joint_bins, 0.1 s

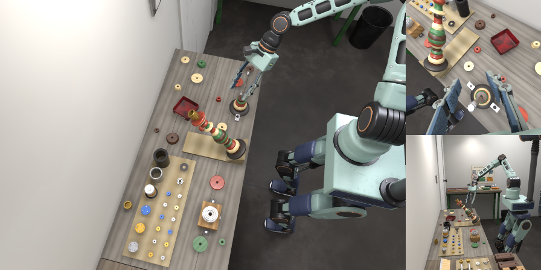R joints 91 52 64 117 -23 38 -75, 435 -170 177, 31 43 -85, 81 -59 0, 58. Torso joints 403. Base. Camera 443 466 1077, 9 -42 -91, -97 -23 1

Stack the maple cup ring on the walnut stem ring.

119 130 130 122 126 136 124 108 128 128 128 128
